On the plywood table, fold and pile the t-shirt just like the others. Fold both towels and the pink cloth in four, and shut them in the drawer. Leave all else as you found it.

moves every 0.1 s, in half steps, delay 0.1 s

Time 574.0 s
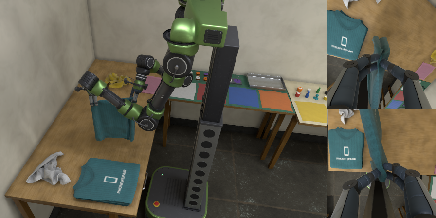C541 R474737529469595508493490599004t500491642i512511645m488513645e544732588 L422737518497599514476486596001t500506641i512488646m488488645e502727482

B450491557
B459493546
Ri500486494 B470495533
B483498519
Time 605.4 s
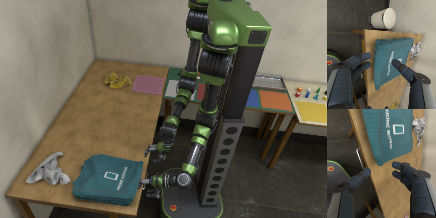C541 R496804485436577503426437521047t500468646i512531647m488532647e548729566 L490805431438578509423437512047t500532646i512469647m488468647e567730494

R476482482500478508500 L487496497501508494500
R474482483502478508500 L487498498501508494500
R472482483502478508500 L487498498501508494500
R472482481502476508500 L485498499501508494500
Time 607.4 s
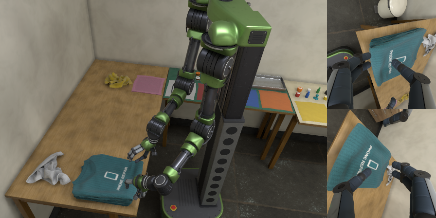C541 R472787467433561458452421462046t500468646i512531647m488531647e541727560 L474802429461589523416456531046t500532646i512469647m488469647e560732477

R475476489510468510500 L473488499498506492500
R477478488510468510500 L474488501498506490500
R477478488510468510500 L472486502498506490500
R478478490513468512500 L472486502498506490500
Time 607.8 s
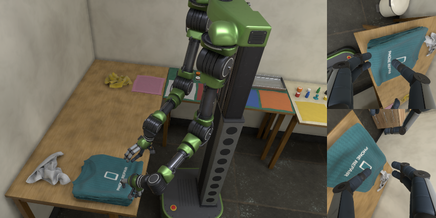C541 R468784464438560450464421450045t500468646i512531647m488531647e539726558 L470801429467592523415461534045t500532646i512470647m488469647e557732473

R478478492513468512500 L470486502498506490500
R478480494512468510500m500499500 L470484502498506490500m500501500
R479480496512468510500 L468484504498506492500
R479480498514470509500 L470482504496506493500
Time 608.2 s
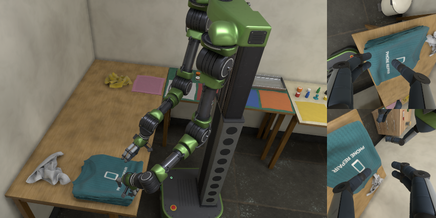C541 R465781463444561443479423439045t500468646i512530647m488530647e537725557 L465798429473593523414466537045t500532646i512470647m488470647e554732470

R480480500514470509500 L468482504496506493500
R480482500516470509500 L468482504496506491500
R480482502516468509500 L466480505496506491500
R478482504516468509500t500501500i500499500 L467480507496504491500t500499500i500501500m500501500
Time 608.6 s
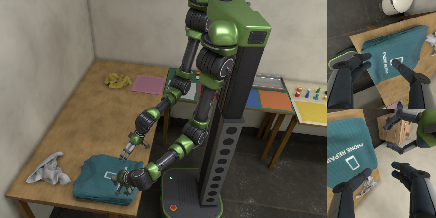C541 R461778462451563440494429430045t500468646i512530647m488530647e535724556 L459796429479595522414471541045t500532646i512470647m488470647e550731467

R479484506516468509500 L467480507496504493500
R481484508516470509500 L465480509496504493500
R482484512518470509500 L465478509496504493500
R482484514518470509500 L465476509494504493500
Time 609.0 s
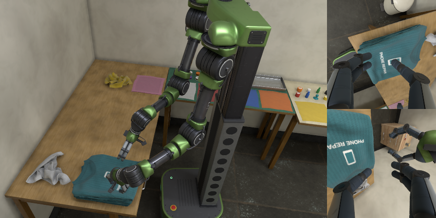C541 R458776463459567438510435424044t500469646i512530647m488530647e533724555 L454793430484596521413476544044t500531646i512470647m488470647e545730465

R480484514518470507500 L466476511494502493500
R481486516520470506500m500499500 L466476511494502493500
R481486518520472506500 L464474513494502493500
R482488520520472506500 L464474513494502493500
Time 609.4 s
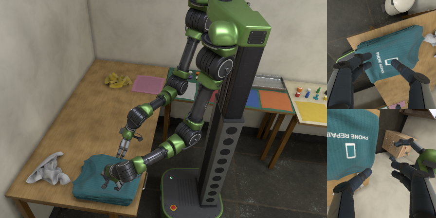C541 R455774465467572439525444421043t500469646i512530647m488530647e530723554 L448790432488598518413481545043t500531646i512470647m488470647e541729463

R482488522520472506500 L464474513494502493500
R482486522520472506500 L464474515
R481486526519472504500 L464472515495502495500
R481486526521472504500t500501500 L465472517495500495500t500499500
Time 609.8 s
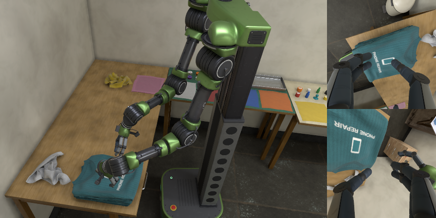C541 R451772469474578443539454420043t500469646i512530647m488529647e528722554 L442786434492598516413485547043t500531646i512470647m488470647e536728462

R481488528521474504500 L465472517495500495500
R482488530521474504500 L465472517495500495500
R482488532521476504500 L465472519495500495500
R482486532521476504500 L467470519495500495500
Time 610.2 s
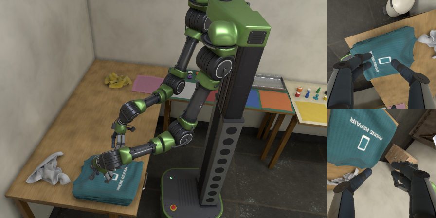C541 R448771473481584449552464422042t500470646i512530647m488529647e526721553 L436782436495599513412489547043t500530646i512470647m488470647e531726461

R482486532521476504500 L467470521495500497500
R482486534521476502500i500499500m500499500 L467470521495500497500i500501500m500501500
R483486536521476502500 L468470523493500497500
R483486536521476502500 L468470523
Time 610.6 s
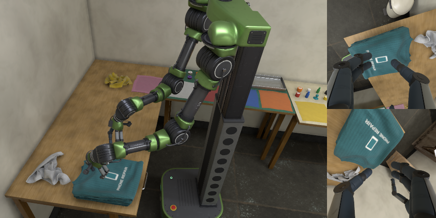C541 R445769478486589457563474426042t500470646i512529647m488529647e523720553 L430777439497599510412493547042t500530646i512471647m488471647e526725461

R483486536523478502500 L468470525495500497500
R483486536520480500500 L468470523496500499500
R483486538520480500500 L470472524496498499500
R483484538520480500500 L470470522496498499500
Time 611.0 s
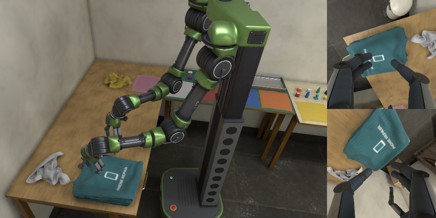C541 R442767484491594466571483432042t500470646i512529647m488529647e521719552 L425773442498600507412495548042t500530646i512471647m488471647e522723462

R485484538520480500500 L472470524496498499500
R485484538520480500500 L473470526496498499500
R486484540520482500500 L475472526496498499500
R484484540520482498500 L475472526496498499500
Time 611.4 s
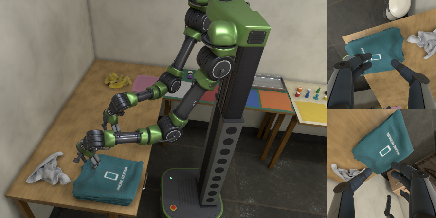C541 R439765490494597477579490439042t500470646i512529647m488529647e519718552 L420768446499600505411497546042t500530646i512471647m488471647e518721462

R485484538518484498500 L476472523496498499500
R485484538518484498500t500501500i500499500 L476472523t500499500i500501500m500501500
R487484537518484498500 L477472525496500501500
R487484535518486498500 L478474525496500501500
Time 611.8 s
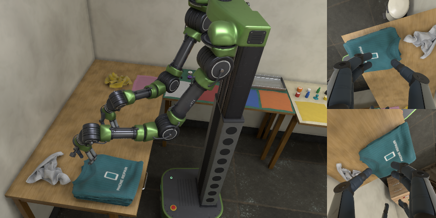C541 R437763496497599486584495446041t500471646i512528647m488529647e517717552 L416764449500600503411498546041t500529646i512472647m488472647e515719463

R489484535516486499500 L480474524496498501500
R488484533516486499500 L480474524496498501500
R488484533516488499500 L482476522
R490484531514488497500 L484478522496498501500
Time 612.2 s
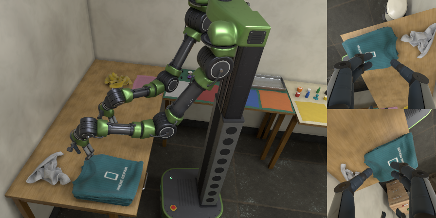C541 R434760502499600495588499452040t500471646i512528647m488529647e516716552 L412761453499600501411499545040t500529646i512472647m488472647e512718465

R492490522510492498500 L489484517
hold
L499494504500500500500
R503498504 L502496502
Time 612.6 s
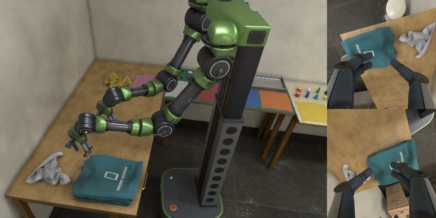C541 R433759504500600500589500455040t500471646i512528647m488529647e515716552 L410759455499600500410500544040t500529646i512472647m488472647e510717465

hold
hold
R503498504
hold
B504501499
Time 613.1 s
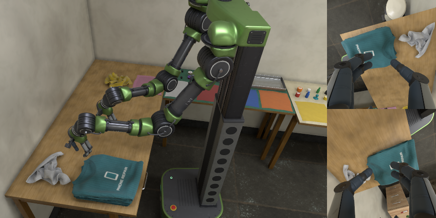C541 R433759505500600500590500455040t500471646i512528647m488529647e515716552 L411759455500600500411500545040t500529646i512472647m488472647e510717465

B510503497
B518506494
B526508491
B533510489
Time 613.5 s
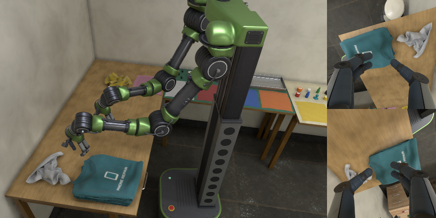C541 R427759505499600500589500454040t500471646i512528647m488529647e508716551 L403758455499600500411499546040t500529646i512472647m488472647e502717464

B539512487
B544514486
B548515484
B551516483
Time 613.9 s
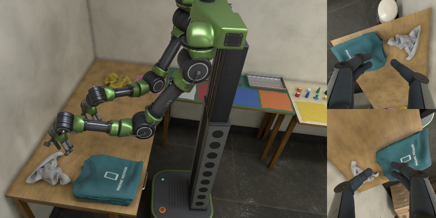C541 R407759504500600500587500450040t500471646i512528647m488529647e492716548 L382759456500600500413500550040t500529646i512472647m488472647e482717461

B553516482
B554516482
B553516483
B551516483
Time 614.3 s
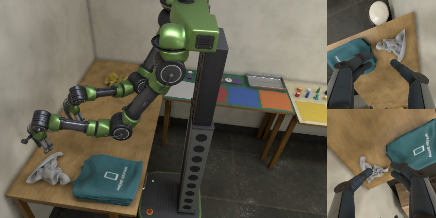C541 R384759506500600500584500446040t500471646i512528647m488529647e470716545 L356759459500600500416500554040t500529646i512472647m488472647e456717459

B549515484
B545514485
B541512487
B535511488
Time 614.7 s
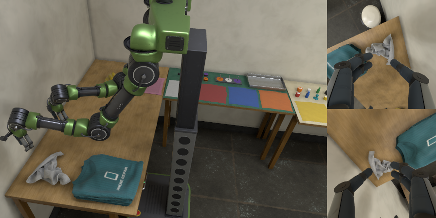C541 R364759508500600500582500442040t500471646i512528647m488529647e452716543 L334759462500600500418500558040t500529646i512472647m488472647e434717457

B528509490
B521507493
B514504496
hold
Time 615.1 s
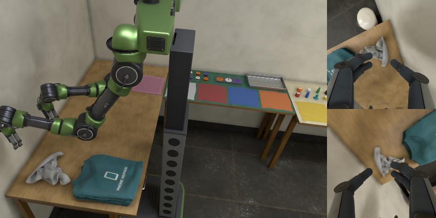C541 R354759509500600500580500440040t500471646i512528647m488529647e443716542 L322759464500600500420500560040t500529646i512472647m488472647e423717457

hold
hold
hold
hold
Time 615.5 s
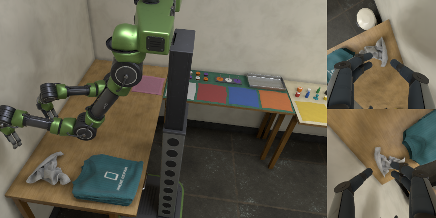C541 R355759509499600500580500440040t500471646i512528647m488529647e443716542 L323758464499600500420499560040t500529646i512472647m488472647e423717457

hold
hold
hold
hold
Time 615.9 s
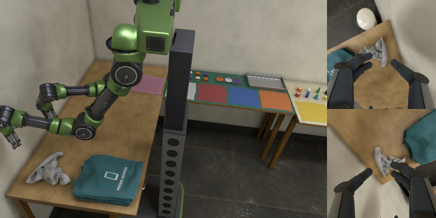C541 R353759509500600500580500440040t500471646i512528647m488529647e442716542 L322759464500600500420500560040t500529646i512472647m488472647e423717457

hold
R505500503 L504498501
R502508502e496506499 L502506502e494506499
R500520502e496518499 L500520502e494518499
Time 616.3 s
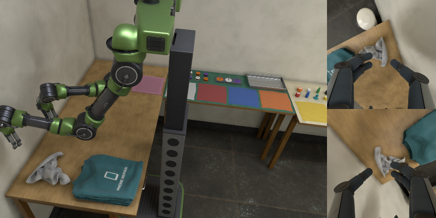C541 R354759509500600500580500440040t500471646i512528647m488529647e443716542 L323759464500600500420500560040t500529646i512472647m488472647e423717457

R500534502e496534499 L500534502e496534501
R500546502e496546499 L502546502e496546501
R502558502e498552500 L502558502e498552500
R502566502e498554500 L504566501e498554500
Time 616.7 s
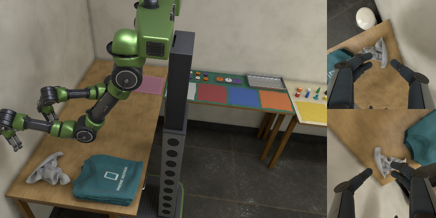C541 R354767509500600500580500440040t500471646i512528647m488529647e442723542 L322766464500600500420500560040t500529646i512472647m488472647e423724457

R504562501e498554500 L502562502e498554500
R502558502e498554500 L502558502e496554501
R502554502e498554498 L502554502e496554501
R502554502e496554499 L503554504e496554501
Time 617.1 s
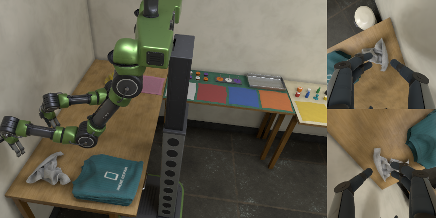C541 R354777509500600500580500440040t500471646i512528647m488529647e443732542 L323776464500600500420500560040t500529646i512472647m488472647e423733457

R502552502e496554499 L503552504e496554501
R502554502e496554499 L503552504e496554501
R503554504e498554500 L502554502e496554501
R503556504e498554500 L502554502e496554501
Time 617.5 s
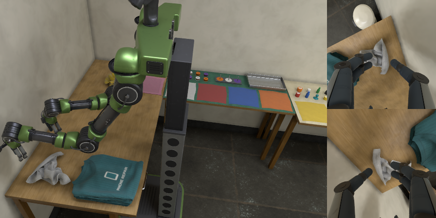C541 R354786509500600500580500440040t500471646i512528647m488529647e443741542 L323785464500600500420500560040t500529646i512472647m488472647e423742457

R503556504e498554500 L502554502e496554499
R502554502e498554498 L502554502e496554501
R502552502e496554499 L502552502e496554501
R502552502e496554499 L502552502e496554501
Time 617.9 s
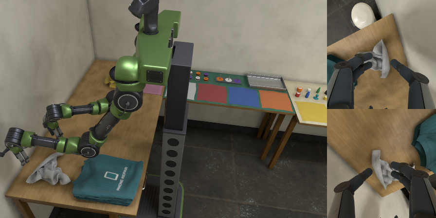C541 R354795509500600500580500440040t500471646i512528647m488529647e443750542 L323795464500600500420500560040t500529646i512472647m488472647e423751457

R502554502e498554498 L502552502e496554501
R502552502e498554498 L502552502e496554501
R502552502e498554498 L502552502e496554501
R502546502e496554499 L502546502e496554499
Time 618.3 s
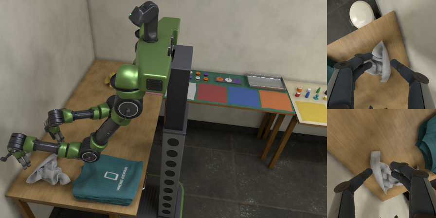C541 R354804509500600500580500440040t500471646i512528647m488529647e443759542 L323803464500600500420500560040t500529646i512472647m488472647e423760457

R502538502e496548499 L502538502e496548499
R502524502e496534499 L502524502e496534499
hold
hold
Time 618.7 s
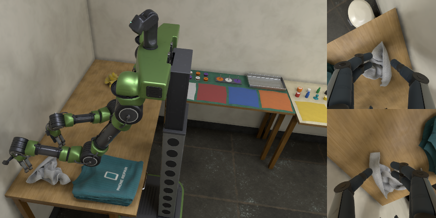C541 R354809509500600500580500440040t500471646i512528647m488529647e442766542 L322809464500600500420500560040t500529646i512472647m488472647e423767457

hold
hold
R502508502500500502500m500499500 L502506502
R502514502t500501500i500499500 L500512502500498500500
R502522502503500504500m500499500 L500520500500496500500
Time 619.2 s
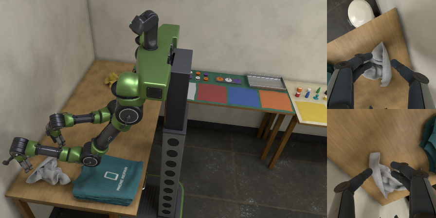C541 R354809509499600500580501440040t500471646i512528647m488528647e443766542 L323809464500600500420500560040t500529646i512472647m488472647e423767457

R500524502503500505500 L500524500t500499500i500501500
R500530500506502507500m500499500 L500530502500496500500
R500534500506502507500t500501500i500499500 L498532502500494500500
R502538500506502507500m500499500 L496536503500494500500
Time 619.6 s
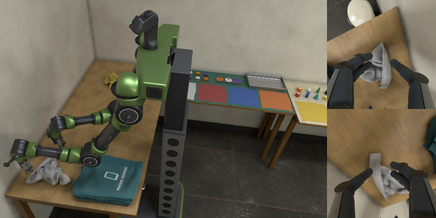C541 R353813509497600502580503440039t500472646i512527647m488528647e444766542 L322813464500600500419500558039t500529646i512473647m488472647e423767457

R502540502506502507500 L496538501500494500500m500501500
R502542502506500507500t500501500i500499500m500499500 L498540502500494500500
R502544502506500509500 L498542502498494500500
R502544500506500509500t500501500i500499500m500499500 L500544502498494500500
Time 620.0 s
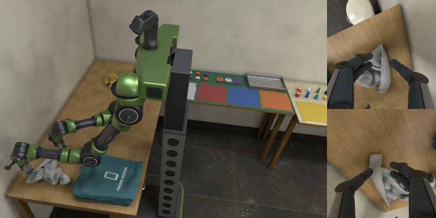C541 R353820509493600505579509440037t500473646i512526647m488527647e445767542 L321820464500600500416500555039t500528646i512473647m488473647e423767458

R502544502506502509500m500499500 L500544502500494500500t500499500i500501500
R502542502506502507500 L500542502500494500500
R502542502503502505500 L500540502
R502540502503500504500 L502538502
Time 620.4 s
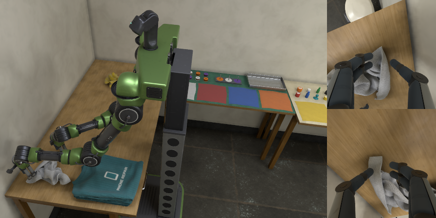C541 R353828509489599509578514440035t500473646i512526647m488526647e446767541 L321827464501600500415500552038t500528646i512473647m488473647e422767458

R502538502 L502536502500498502500
R502534502 L502534502
R502532502 L504530501
R502528502 L502526502
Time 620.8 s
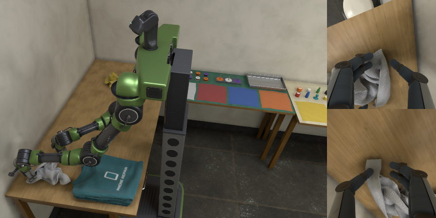C541 R353834509488599510578516440035t500473646i512526647m488526647e445767540 L321833464500600500414500551037t500527646i512474647m488473647e422767458

R502522502 L502520502
L502512502
R502506500 L502506502
hold
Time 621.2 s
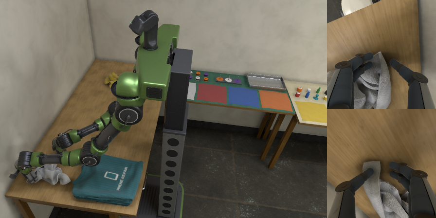C541 R353838509488599510578516440035t500473646i512526647m488526647e445766540 L321837464500600500414500551037t500527646i512474647m488473647e422767458

hold
R502500502
hold
R501500504500500502500t500502500i500498500m500499500 Lt500498500i500502500m500501500
R499500504501500504500t500508498i500494499m500494499 Lt500492498i500506499m500506499
R497502505503500505500t500514495i500489497m500490497 Lt500495500i500505500m500505500
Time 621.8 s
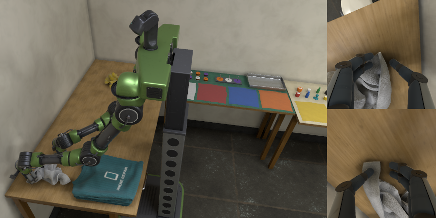C541 R353838509487599510578516440030t500476645i512523646m488524646e445766540 L321837464500600500414500551033t500525645i512476646m488474646e422767458

R497502505503500505500t500521492i500484495m500484495 L503498504t500499500i500501500m500501500
R497500505505500505500t500515494i500487496 Lt500495499i500504499m500504499
R497500505506500507500t500514494i500487496m500487496 Lt500497500i500503500m500503500
R497498505506500509500t500510497i500490497m500490498 Lt500496500i500504500m500504500
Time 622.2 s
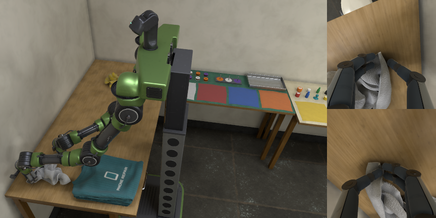C541 R352838510484598512578520440000t500495638i512507642m488509642e445766539 L321837464500600500414500551023t500519645i512480646m488479646e422767458

R497500505506500509500t500507498i500493498 L505500503t500498501i500503501m500503501
R497500507508500511500t500508498i500493498m500490497 Lt500496501i500504501m500504501
R497500507509500513500 Lt500496500i500505500m500504500
R499500504511500514500t500509497i500492498m500489496 Lt500495500i500506500m500505500
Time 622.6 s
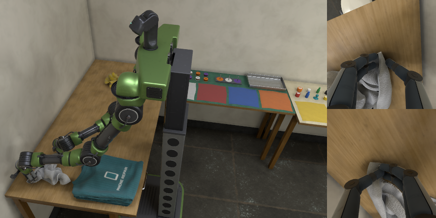C541 R351838511479596516576527441000t500498639i512504642m488508644e445766539 L321837465500600500414500551015t500516646i512484647m488483647e422767458

R499502504511500516500t500509496i500491497m500488495 Lt500496500i500505500m500506500
R500500502509500514500m500488495 Lm500505500
R501500504506500509500t500508497i500493497m500489496 L502498502t500491496i500508497m500507497
Rt500506498i500495498m500491497 Lt500484492i500513494m500512494
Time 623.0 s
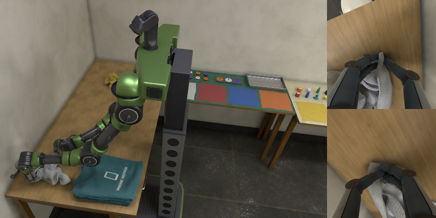C541 R351839511471593522574536443000t500498640i512504643m488508644e446766538 L321837465500600500414500551004t500510645i512490646m488489646e422767458

Rt500504499i500496499m500492497 Lt500487494i500511495m500509496
Rt500511494i500491496m500487494 Lt500484492i500513494m500512495
Rt500513493i500489495m500486493 L503498504t500482490i500516493m500514494
hold
Rm500485493
Ri500489495
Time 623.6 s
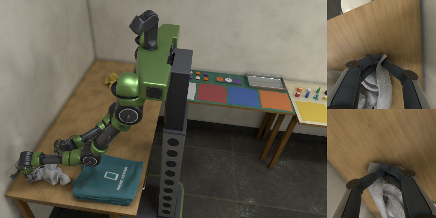C541 R351839511471593522574536443000t500498640i512503643m488507645e446766538 L321837465500600500414500551000t500506643i512492645m488492644e422767458

hold
hold
Rt500513493
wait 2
R502496500t500511495i500491496m500487494
R504492499t500502499i500498499m500494497
R506486499t500491503i500507502m500503500
R506484499t500487505i500511503m500507502
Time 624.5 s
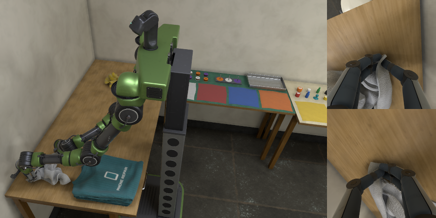C541 R351838511471593522574536443000t500496642i512505644m488508645e447767538 L321837465500600500414500551000t500506643i512492645m488492644e422767458

R506484499t500483504i500513502m500511501
R508484498t500491502i500507501m500507501
R507488496502500502500t500493500i500507500m500507500
R507492496503500504500
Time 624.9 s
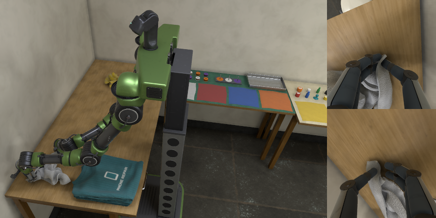C541 R352836511471593522574536443018t500481645i512516646m488517646e448767538 L321837465500600500414500551000t500506643i512492645m488492644e422767458

R507496496503500505500t500497500i500505500m500504500
R507498496506500507500t500497500i500504500m500504500
R505498497506500507500
R505496497506500507500t500497500i500503500m500503500
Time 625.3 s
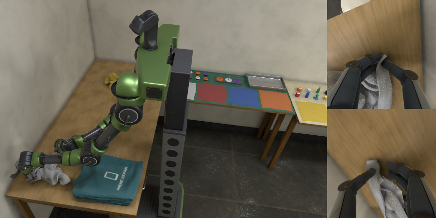C541 R352835510468591525573540444027t500477645i512521646m488522646e449767538 L321837465500600500414500551000t500506643i512492645m488492644e422767458

R504496497506500507500
R506498499506500507500t500498500i500502500m500502500
R504502499
R504504501t500498500i500502500
